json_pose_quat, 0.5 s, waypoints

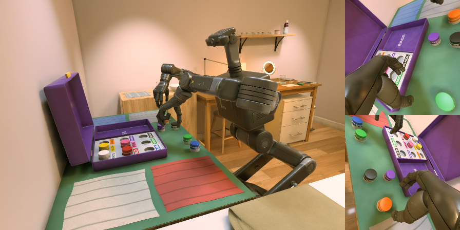R 411 -243 124, 0 0 -100, 71 70 0, 61, tips 15 9 124, 24 85 125, 6 85 125, -10 40 67, -22 39 60. L 463 60 112, 1 0 -100, -73 68 -1, 61, tips 15 -9 124, 23 -85 125, 7 -85 126, -10 -40 66, -22 -39 60. Base. Camera 711 907 440, -28 -91 -31, -95 31 -4
{"right": {"position": [0.411, -0.243, 0.124], "rotation": [0.001, -0.384, -0.923, 0.001], "gripper": 0.061, "thumb": [0.015, 0.009, 0.124], "index": [0.024, 0.085, 0.125], "middle": [0.006, 0.085, 0.125], "ring": [-0.010, 0.040, 0.067], "little": [-0.022, 0.039, 0.060]}, "left": {"position": [0.463, 0.060, 0.112], "rotation": [0.002, -0.401, 0.916, -0.002], "gripper": 0.061, "thumb": [0.015, -0.009, 0.124], "index": [0.023, -0.085, 0.125], "middle": [0.007, -0.085, 0.126], "ring": [-0.010, -0.040, 0.066], "little": [-0.022, -0.039, 0.060]}, "base": [0.000, 0.000, 0.000]}

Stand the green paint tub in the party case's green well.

{"right": {"gripper": 0.062, "little": [-0.021, 0.039, 0.059]}, "left": {"position": [0.385, 0.063, 0.081], "rotation": [0.000, -0.346, 0.938, -0.002], "thumb": [0.015, -0.008, 0.124], "little": [-0.021, -0.039, 0.059]}}
